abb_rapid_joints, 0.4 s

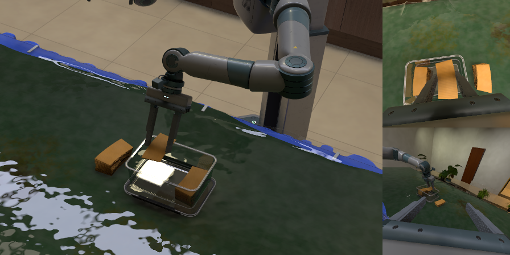R joints 50 20 -21 114 -99 75 -18, 616 8 1101, 24 93 -29, 97 -23 7, 128. L joints 93 73 -97 113 -118 86 91, 587 538 891, 30 34 -89, 75 -66 0, 57. Torso joints 631. Camera 968 1912 2137, -26 -73 -64, -95 29 5
T_ROB_R: MoveAbsJ [49.9,20.1,-20.7,113.6,-98.7,74.9,-18.0], vmax, fine, tool0;
T_ROB_R: g_MoveTo 128.0;
T_ROB_L: MoveAbsJ [92.8,72.7,-97.0,112.7,-118.0,85.6,90.7], vmax, fine, tool0;
T_ROB_L: g_MoveTo 57.2;
Set_torso [631.3];

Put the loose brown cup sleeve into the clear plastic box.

T_ROB_L: MoveAbsJ [88.1,73.8,-98.5,111.2,-121.6,79.4,91.0], vmax, fine, tool0;
T_ROB_L: g_MoveTo 39.9;
